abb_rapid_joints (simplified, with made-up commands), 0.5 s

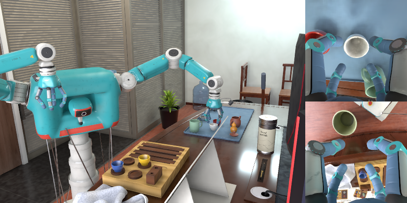R joints 106 56 -55 122 122 -102 20, 310 -137 280, -1 0 -100, 24 97 0, 51, tips 0 -32 123, 32 0 123, 0 32 123, -32 0 123. L joints 30 114 -58 86 -60 63 -22, 300 689 62, 0 0 -100, 100 -3 0, 58, tips 0 36 123, 36 0 123, 0 -36 123, -36 0 123. Torso joints 326. Base. Camera 1416 -214 564, -87 41 -26, 44 90 -3
T_ROB_R: MoveAbsJ [105.9,55.7,-55.0,121.6,121.8,-101.7,19.7], v10, fine, tool0;
T_ROB_R: g_MoveTo 50.9;
T_ROB_R: Set_thumb [0.0,-32.2,123.0];
T_ROB_R: Set_index [32.0,0.0,122.9];
T_ROB_R: Set_middle [0.0,32.0,122.9];
T_ROB_R: Set_ring [-32.0,0.0,122.9];
T_ROB_L: MoveAbsJ [30.0,114.4,-58.5,85.6,-60.5,63.1,-22.3], v10, fine, tool0;
T_ROB_L: g_MoveTo 58.3;
T_ROB_L: Set_thumb [0.0,35.8,122.8];
T_ROB_L: Set_index [35.7,0.0,122.6];
T_ROB_L: Set_middle [0.0,-35.9,123.0];
T_ROB_L: Set_ring [-35.6,0.0,122.8];
Set_torso [325.6];
Set_base [0.0,0.0,0.0];

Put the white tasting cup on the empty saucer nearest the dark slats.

T_ROB_R: g_MoveTo 51.1;
T_ROB_R: Set_thumb [0.0,-32.1,123.5];
T_ROB_R: Set_index [32.3,0.0,123.0];
T_ROB_R: Set_middle [0.0,32.3,123.0];
T_ROB_R: Set_ring [-32.3,0.0,123.0];
T_ROB_L: MoveAbsJ [28.6,111.4,-59.2,85.1,-62.6,59.9,-21.2], v60, fine, tool0;
T_ROB_L: g_MoveTo 58.2;
T_ROB_L: Set_index [35.8,0.0,122.6];
T_ROB_L: Set_middle [0.0,-35.7,122.9];
T_ROB_L: Set_ring [-35.7,0.0,122.7];
Set_base [-0.1,0.0,0.0];
